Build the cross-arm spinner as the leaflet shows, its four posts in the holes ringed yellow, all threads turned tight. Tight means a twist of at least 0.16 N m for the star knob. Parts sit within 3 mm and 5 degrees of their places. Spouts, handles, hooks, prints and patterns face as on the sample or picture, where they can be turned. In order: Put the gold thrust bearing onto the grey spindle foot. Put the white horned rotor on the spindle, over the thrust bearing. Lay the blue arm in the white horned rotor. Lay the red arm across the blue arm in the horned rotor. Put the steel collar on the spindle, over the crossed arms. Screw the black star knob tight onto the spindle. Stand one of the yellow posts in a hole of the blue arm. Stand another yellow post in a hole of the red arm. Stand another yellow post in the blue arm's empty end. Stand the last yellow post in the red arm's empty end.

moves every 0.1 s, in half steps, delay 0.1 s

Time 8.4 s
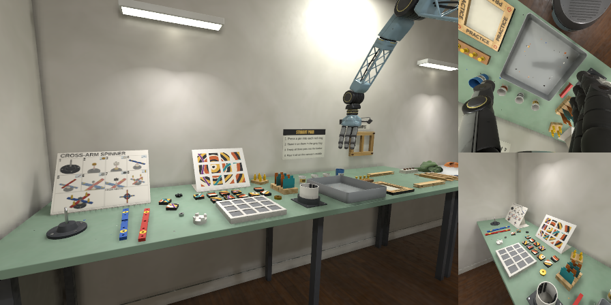C507 R684524565500600500434500425152t500408676i530590678m500590678r470590678e701366492

hold
Ri500503499r500503499
Ri500513494r500513494
Ri500520490r500520490
Ri500528482r500528482
Ri500522485r500522485
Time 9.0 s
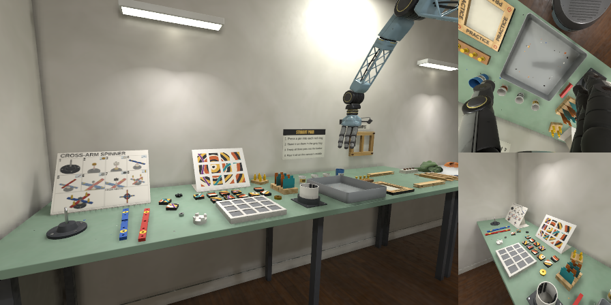C507 R684524565500600500434500425152t500408676i530605671m500590678r470605671e701366492

Ri500515489r500515489
Ri500507494r500507494
hold
hold
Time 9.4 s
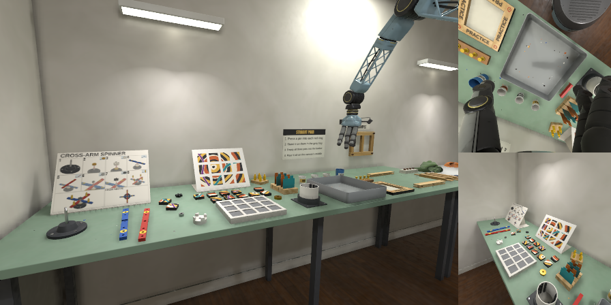C507 R684524565500600500434500425152t500407676i530623659m500590678r470623659e701366492

R500498500t500504500m500497500
Rt500507500m500493500
R500498500t500510500m500490500
Rt500511500m500490500
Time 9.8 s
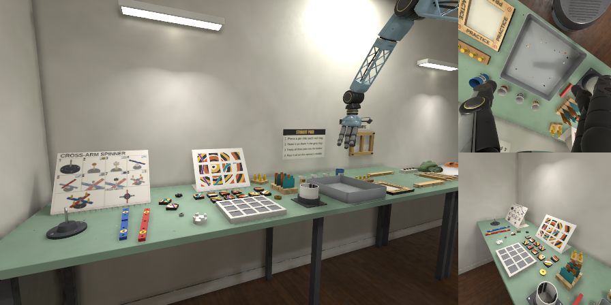C507 R684524565500600500434500425149t500413676i530620661m500585679r470620661e701366492

Rt500510499m500490499
Rt500508499m500490499
Rt500506499m500489499
Rt500506500m500489500
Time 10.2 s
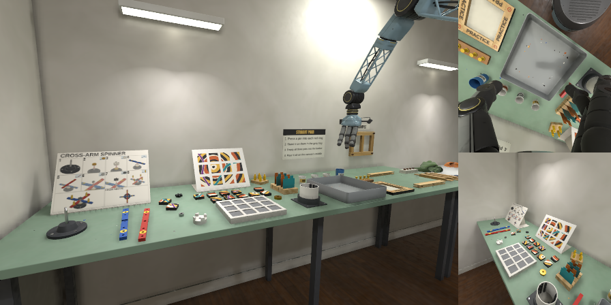C507 R684524565500600500434500425124t500424676i530620661m500571678r470620661e701366492

Rt500507500m500489500
Rt500508500m500489500
Rt500508500m500489500
Rt500509500m500489500
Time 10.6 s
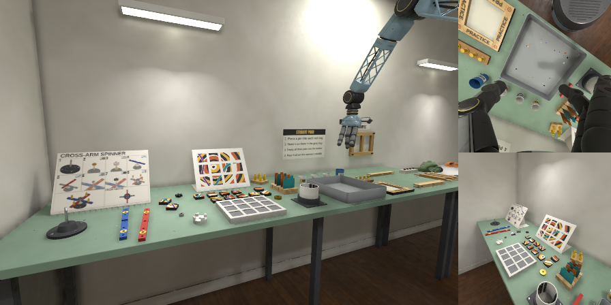C507 R684524565500600500434500425104t500431676i530620661m500558678r470620661e701366492

Rt500509500m500488498 B502500503
Rt500509500m500488493 B506500510
Rt500509500m500488488 B512500519
Rt500509500m500489485 B517500527
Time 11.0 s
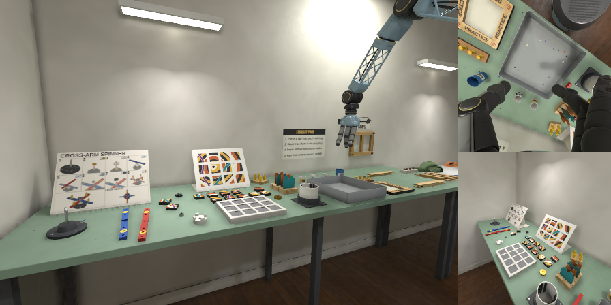C507 R680523565500600500435500424079t500440676i530620661m500543673r470620661e700366492

R494500500t500509500m500496493 B522501535
Rt500509496m500497494 B527501544
R496498498t500511491 B532501551
Rt500511486m500499497 B536502556
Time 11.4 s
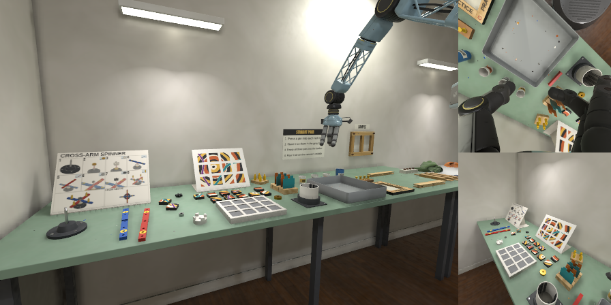C507 R653523566500600500444500417060t500451674i530620661m500535662r470620661e682366496

R497500500t500510486m500500499 B540502564
R496500498t500508496i500503497m500495498r500503497 B543503568
Rt500496504i500504496m500501500r500504496 B546503572
Rt500498501m500501500 B548503576
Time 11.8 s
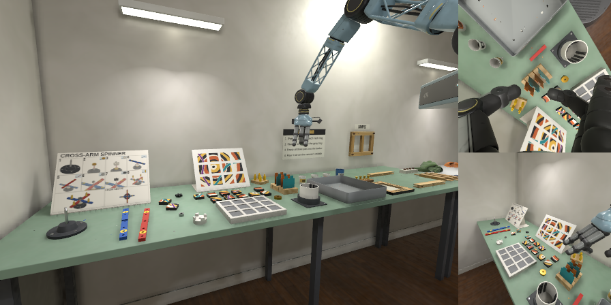C507 R605523561500600500460500408045t500463662i530620661m500532659r470620661e649366498

Rt500501496m500501501 B550504579
Rt500506498i500503498m500492498r500503498 B551504582
Rt500501498i500505495m500501500r500505495 B552504581
Rt500500498 B552504580
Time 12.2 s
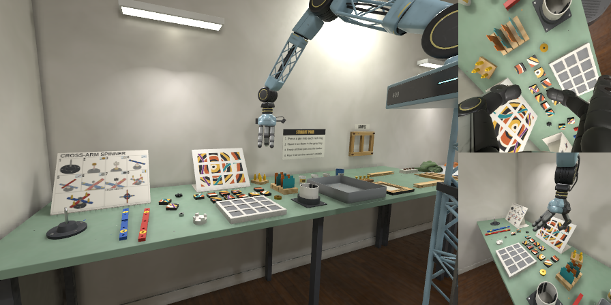C507 R549523543500600500482500402043t500464661i530621661m500530659r470621661e606366491

Rt500499496 B552504581
B550504579
Rt500500499 B548504576
B546504572
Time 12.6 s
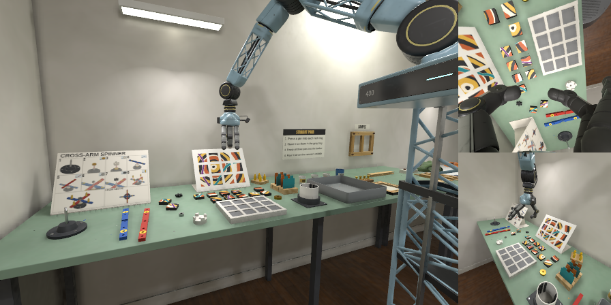C507 R498524512500600500505500400047t500463658i530624657m500534660r470624657e566366475

B544503567
B540503561
B536503556
B532502550
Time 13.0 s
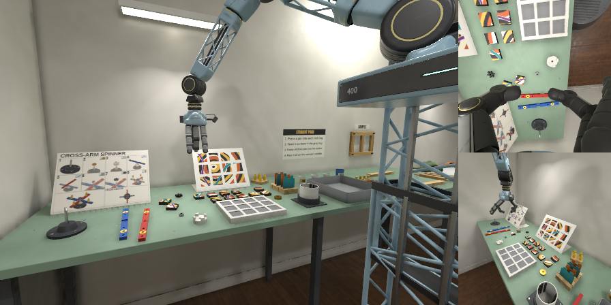C507 R462524478501600500524500403047t500464658i530625657m500534660r470625657e535366454

R504498501 B527502541
B522502534
R503500503 B517501527
R501498502 B512501519
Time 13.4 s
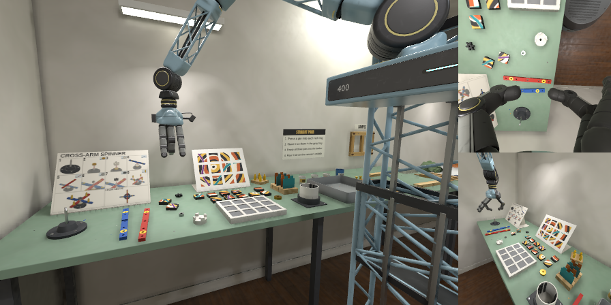C507 R443524454501600500535500406047t500464658i530625657m500534660r470625657e517366437

B506501511
R501500504 B503501504
B503501496
B507501487
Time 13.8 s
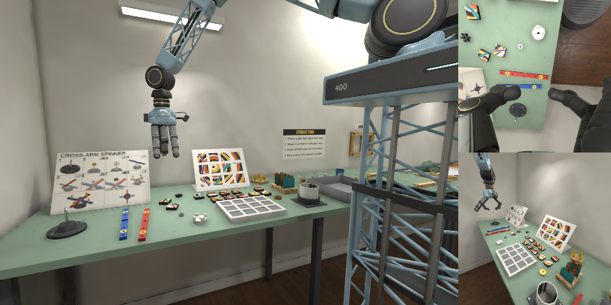C507 R440523450500600500537500407047t500464658i530625657m500534660r470625657e513366433

R499500498 B511501477
R500500500 B515501467
B519500458
R501500504 B522500450
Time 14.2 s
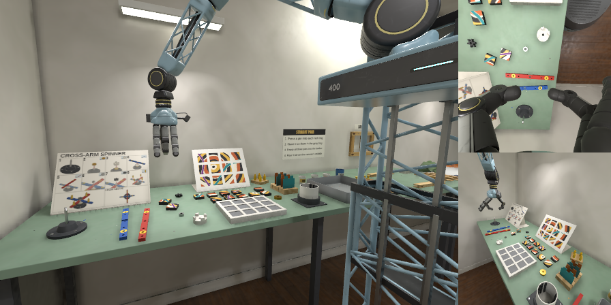C507 R439523459500600500532500405047t500464658i530625657m500534660r470625657e511366436

R500500502 B525499442
R500500502 B528499435
B532498428
B534498422
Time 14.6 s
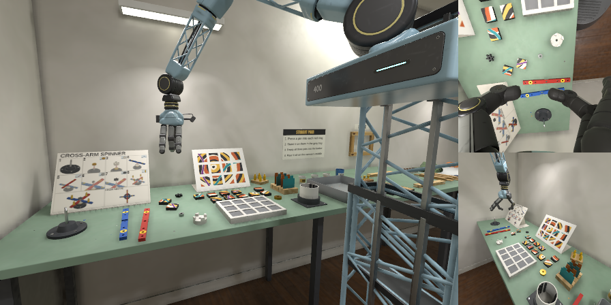C507 R441523483500600500517500402047t500464658i530625657m500534660r470625657e509366448

B536497417
B538497415
R504500502 B540496412
B540496411
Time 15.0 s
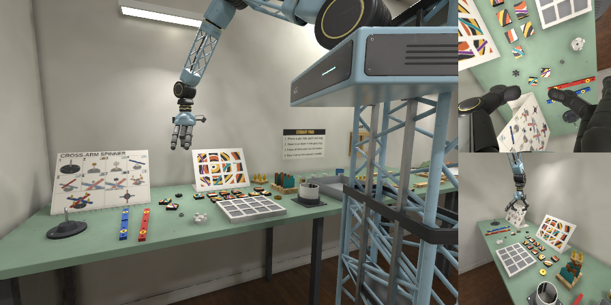C507 R450523515500600500496500400047t500464658i530625657m500534660r470625657e509366466

B541496411
B541496413
B541496414
B540496416
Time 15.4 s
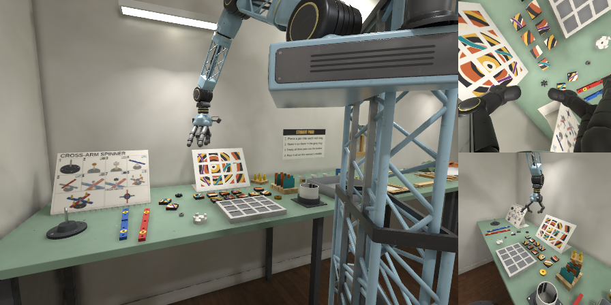C507 R469523548500600500471500404047t500464658i530625657m500534660r470625657e514366487

B539496419
B537496422
R500500500 B535496428
B533496434
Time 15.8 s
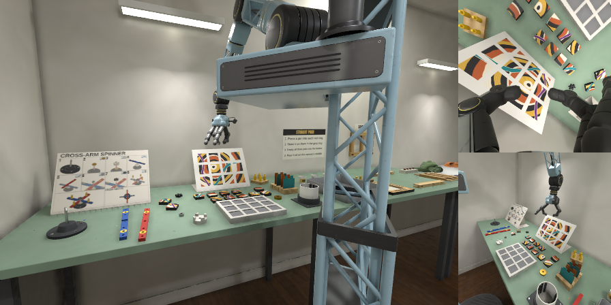C507 R494523574500600500450500413047t500464658i530625657m500534660r470625657e523366504

B531497440
R499498498 B528497446
B524497453
R499498499 B521498459
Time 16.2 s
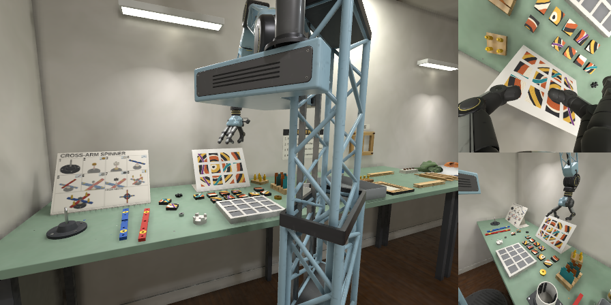C507 R515523590500600500435500424047t500464658i530625657m500534660r470625657e533366517

B518498467
B514498473
R498500499 B510498480
B505498487
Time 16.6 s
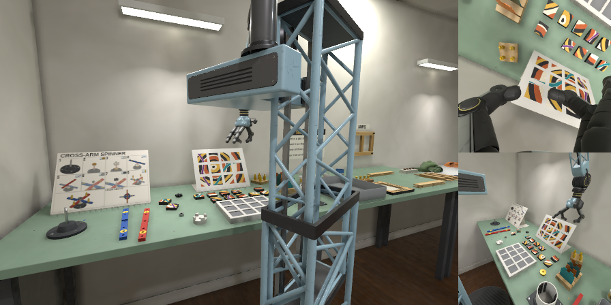C507 R527524598500600500429500430047t500464658i530625657m500534660r470625657e539366523

R498500499
hold
hold
hold
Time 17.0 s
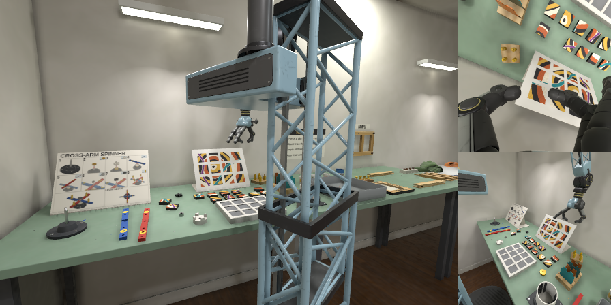C507 R529523598500600500428500431047t500464658i530625657m500534660r470625657e540366524

hold
hold
hold
hold
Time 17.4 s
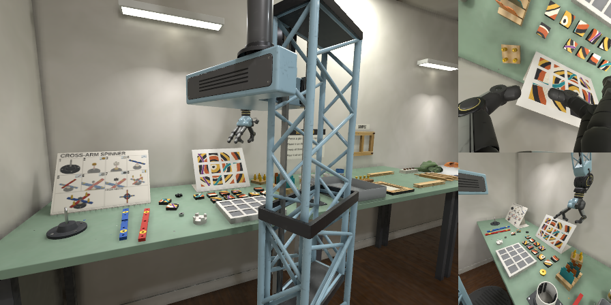C507 R530524598500600500428500431047t500464658i530625657m500534660r470625657e540366524

R509514485500494500500 B500500500
R520530465500488500500
R534550443500480500500
R543562427500474500500
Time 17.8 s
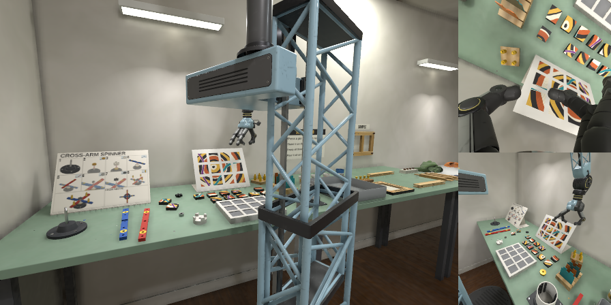C507 R532528594500600500432500427047t500464658i530625657m500534660r470625657e542367524

R550574415500468500500
R553578412500466500500
R555580409500466500500
R554582408499468502500
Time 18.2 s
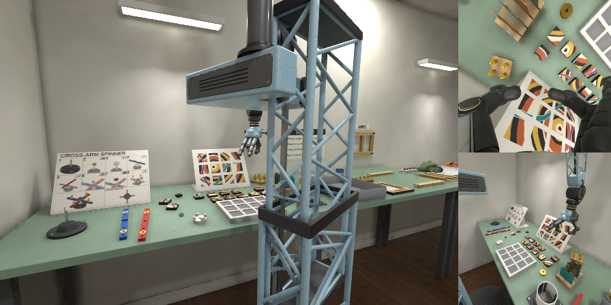C507 R543543577500600500450500413047t500464658i530625657m500534660r470625657e550370525

R554582408499466502500
R555582409497466500500
R555580409498466499500
R554580408498468499500
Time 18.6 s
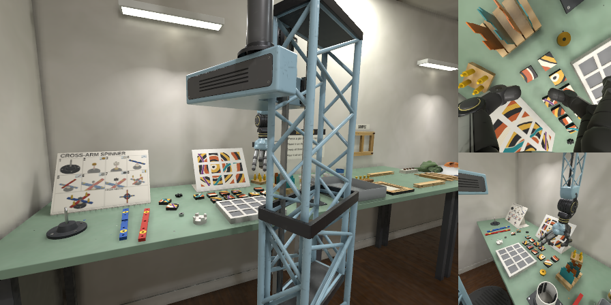C507 R554560558500600499473499404047t500464658i530625657m500534660r470625657e559378529

R553580409499468502500
R551578411497468500500
R550572419498470499500
R540560432498476499500e470560530
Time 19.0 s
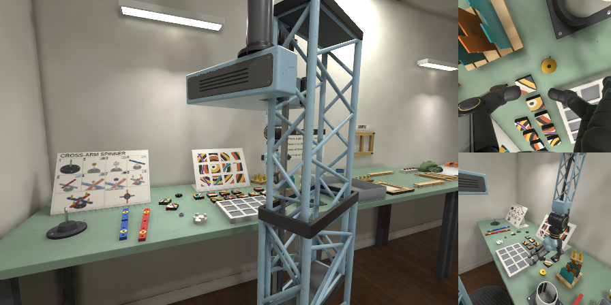C507 R565577539500600498496498400047t500464658i530625657m500534660r470625657e562390533

R524548456500484500500e472552524
R512536479e477540517
R505522494e487524510
Re492508504
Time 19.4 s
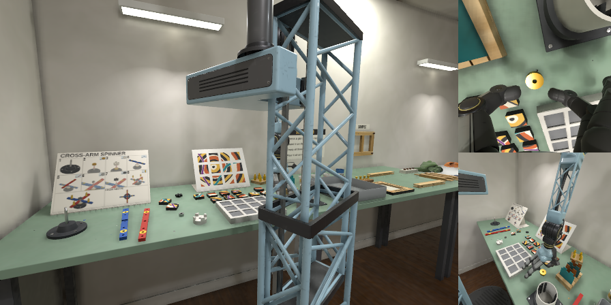C507 R570586531499600498506498400047t500464658i530625656m500534660r470625657e558401538

hold
hold
R500518500498498499500
R501538498
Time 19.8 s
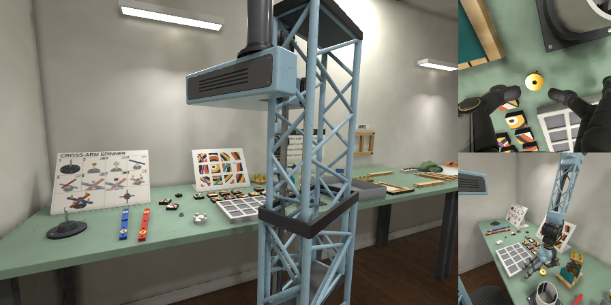C507 R570586531500600498506498400047t500464658i530625656m500534660r470625657e557402539

R501544498
R500534500501500498500
R501524498e485526509
R500518500
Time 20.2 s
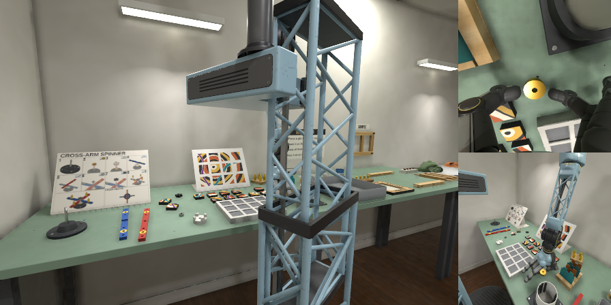C507 R570595531501600497507497400047t500464658i530625656m500534660r470625657e555410541

hold
R500504500
Rt500499501
Rt500498501
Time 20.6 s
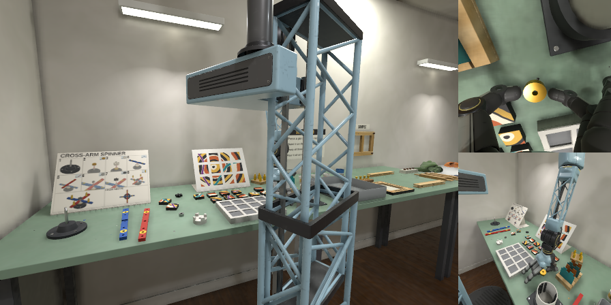C507 R570596531501600498507498400047t500464657i530625656m500534660r470625657e554412542

Rt500503501m500498500
Rm500495501
Rt500504501
Rt500506501m500495501
Rm500501500
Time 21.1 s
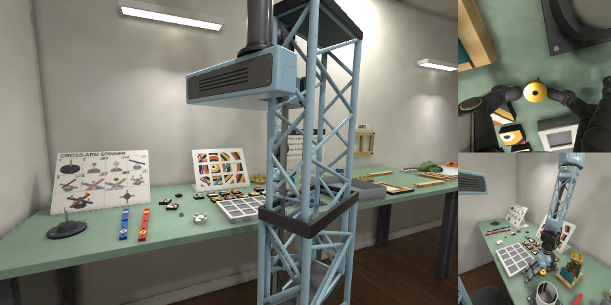C507 R570596531501600498507498400042t500466657i530625656m500531660r470625657e554412542

Rt500500501m500499499
Rt500504498i500498503m500490496r500498503
Rt500509496i500495504m500480492r500495504
Rt500514494i500493506m500475488r500493506
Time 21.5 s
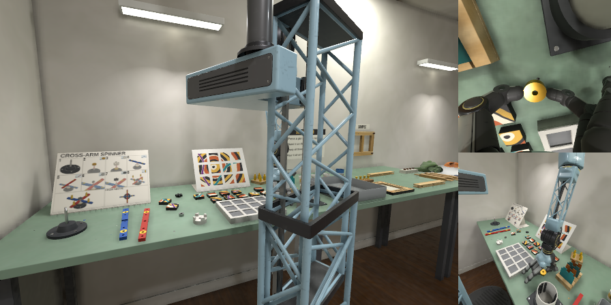C507 R570596531501600498507498400037t500469657i530624657m500529659r470624657e554412542

Ri500492506m500478490r500492506
Rt500515495i500492506m500477490r500492506
Ri500492506r500492506
Ri500492505r500492505
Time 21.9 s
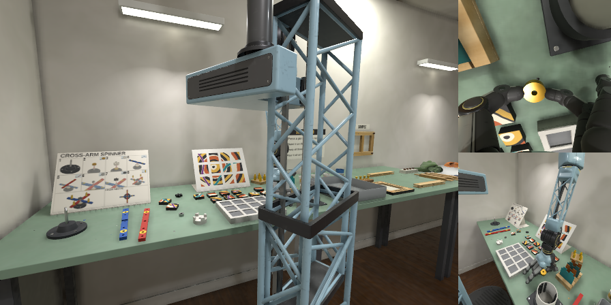C507 R570596531501600498507497400035t500469657i530616664m500528659r470616663e554413542

R498498499t500515494i500492505r500492505
R500476500i500492505r500492505
R497450500i500492505r500492505
R485424493i500492505m500477489r500492505
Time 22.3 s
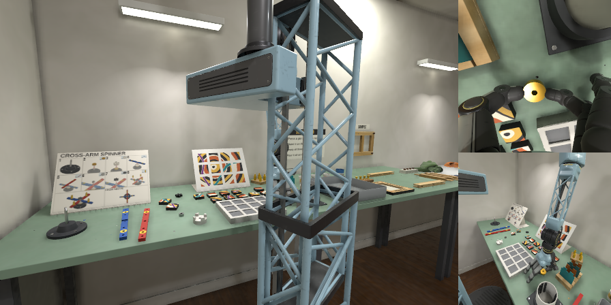C507 R570593531501600497507497400035t500470657i530608669m500528660r470609668e555411541

R465416483t500511495i500492505m500482492r500492505
R437432474500502500500i500492504r500492504
R414458464t500513495i500492504m500479491r500492504e407464496
R397482456498504499500t500515494i500494503m500477489r500494503e388490502
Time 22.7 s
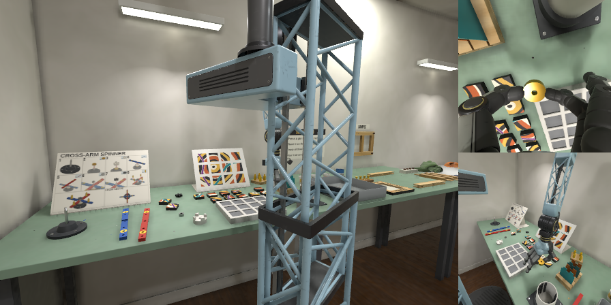C507 R561578527501600498506498400035t500470657i530599674m500528660r470599674e547396538

R393496452498504499500
R385502449500504500500
R381502448500506500500
R375498446500506500500
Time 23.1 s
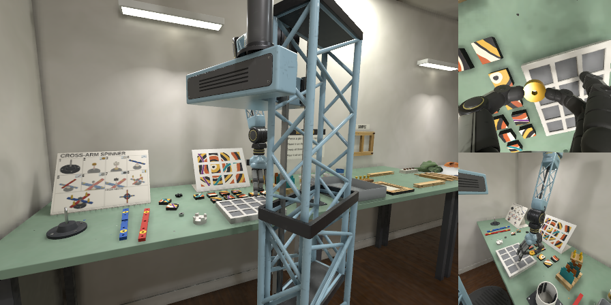C507 R538577517501600498503498400035t500470657i530595676m500528660r470595676e521395538

R373496445500506500500e364504466
R372496444500506500500e371500458
R369496444500508500500e371496448
R364494443500508500500e374492438
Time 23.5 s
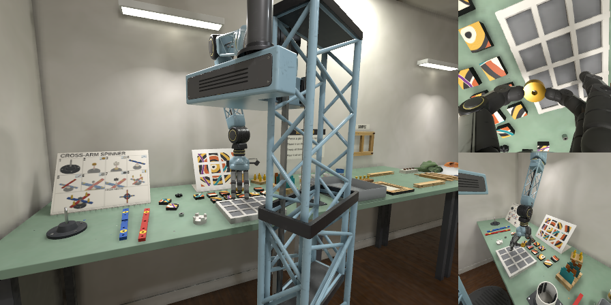C507 R512577506501600498498498400035t500470657i530594676m500528660r470595676e492397532

R364492440500506500500e380488430
R366490442500506500500e387484423
R366492442500506500500e392482417
R366492442498508499500
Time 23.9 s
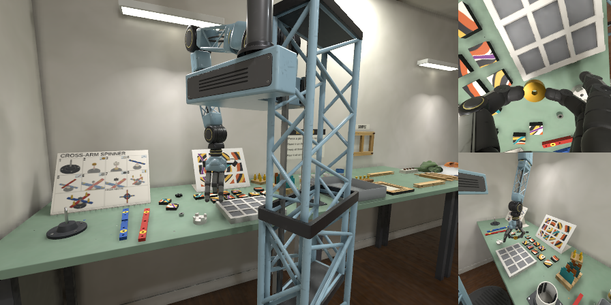C507 R484575495502600498492498400035t500470657i530594676m500528660r470595676e466394517

R366492442500508500500
R364490443499506502500
R367490440500506500500
R366492442500506500500
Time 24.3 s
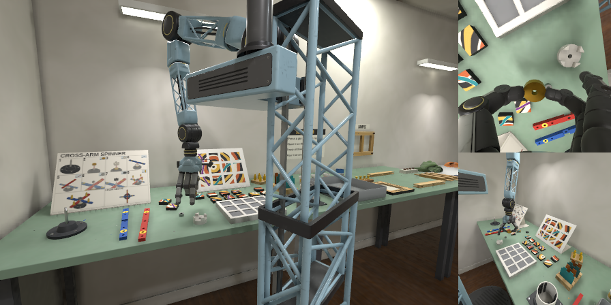C507 R456574483502600498487498401035t500470657i530594676m500528660r470595676e446390498

R366492442500506500500
R364492443500508500500
R366490444500508500500
R367490443500506500500
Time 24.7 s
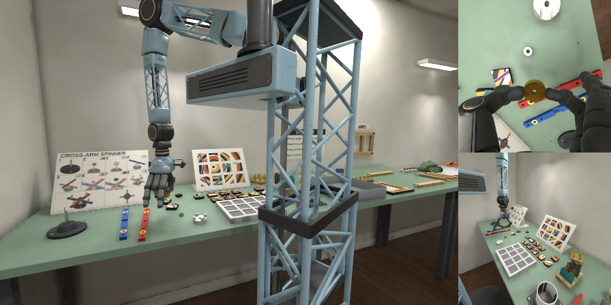C507 R428572471503600498482498402035t500470657i530594676m500528660r470595676e432388475

R366492442500506500500
R366492442502506501500e458510384
R367492443502508501500
R366490442500506500500
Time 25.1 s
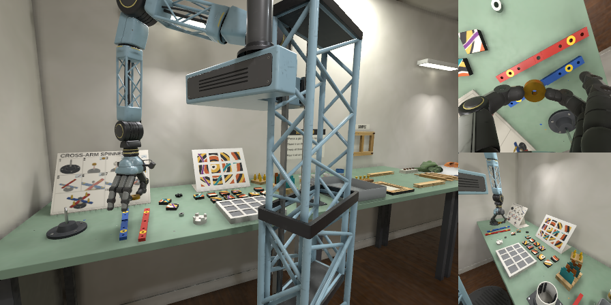C507 R401571459503600498477499403035t500470657i530594676m500528660r470595676e422388452

R367490443500506500500
R366490444502506501500e475536405
R367490443502508501500e477542412
R370490443500508500500e480548424
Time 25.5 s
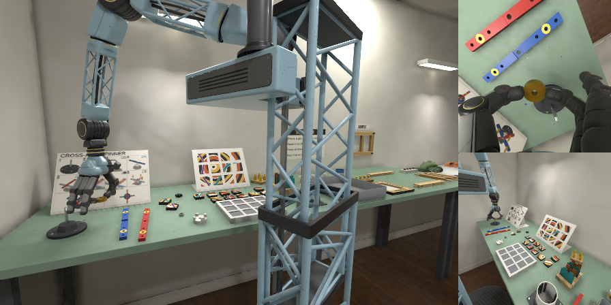C507 R373569447504600498472499404035t500470657i530594676m500528660r470595676e416394431

R382492450500506500500
R404496461500504503500
R437506474500502503500
R467512487
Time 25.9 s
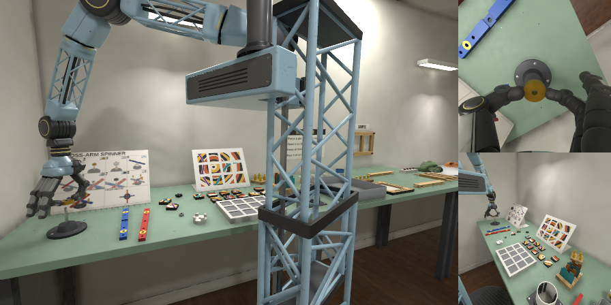C507 R350568437504600498468499405035t500470657i530594676m500528660r470595676e413404418

R488510496
hold
hold
hold
